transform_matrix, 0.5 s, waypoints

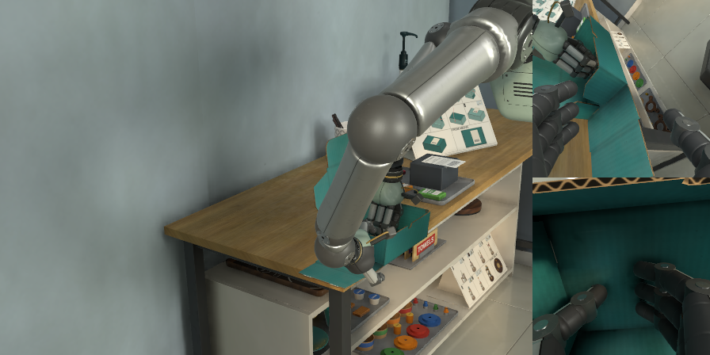R 431 -24 771, 5 0 -100, 3 100 0, 27, tips 0 -23 145, 23 20 146, 0 21 146, -23 21 146. L 328 231 832, 18 -87 -45, -59 27 -76, 84, tips 0 52 145, 23 -50 147, 0 -50 147, -23 -51 147. Base. Camera -365 1400 1473, 61 -73 -32, -77 -63 -4
right matrix: -0.998 0.034 0.048 0.431 0.034 0.999 -0.002 -0.024 -0.048 0.000 -0.999 0.771; gripper: 0.027; thumb: 0.000 -0.023 0.145; index: 0.023 0.020 0.146; middle: 0.000 0.021 0.146; ring: -0.023 0.021 0.146
left matrix: -0.789 -0.587 0.182 0.328 -0.405 0.274 -0.872 0.231 0.463 -0.762 -0.454 0.832; gripper: 0.084; thumb: 0.000 0.052 0.145; index: 0.023 -0.050 0.147; middle: 0.000 -0.050 0.147; ring: -0.023 -0.051 0.147
base: 0.000 0.000 0.000

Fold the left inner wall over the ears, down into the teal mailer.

right matrix: -0.998 0.034 0.049 0.431 0.034 0.999 0.001 -0.025 -0.049 0.002 -0.999 0.761; gripper: 0.012; thumb: 0.000 -0.019 0.144; index: 0.023 0.021 0.145; middle: 0.000 0.019 0.146; ring: -0.023 0.019 0.146
left matrix: -0.928 -0.144 0.344 0.285 -0.373 0.327 -0.868 0.266 0.013 -0.934 -0.357 0.749; gripper: 0.085; index: 0.023 -0.051 0.147; middle: 0.000 -0.051 0.147; ring: -0.023 -0.050 0.147
